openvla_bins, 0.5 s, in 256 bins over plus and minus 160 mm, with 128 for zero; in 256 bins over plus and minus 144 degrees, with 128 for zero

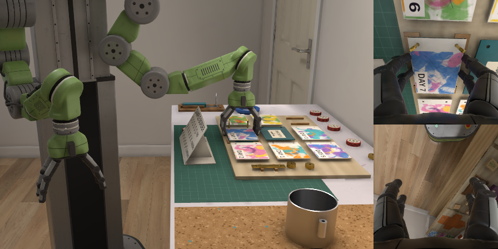R -287 158 1004, 0 95 31, 88 -14 45, 126, tips 18 -74 147, 18 74 147, -18 74 147, -18 -74 147. L 190 22 1438, 0 95 31, 100 -1 3, 95, tips 18 57 147, 18 -55 147, -18 -55 147, -18 57 146. Base. Camera 490, 0 -95 -31

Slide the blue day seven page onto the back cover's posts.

128 128 128 128 128 128 255 128 128 128 128 128 128 128 128 128 128 128 128 128 128 128 128 128 128 203 128 135 127 128 116 128 128 116 128 128 141 127 128 128 128
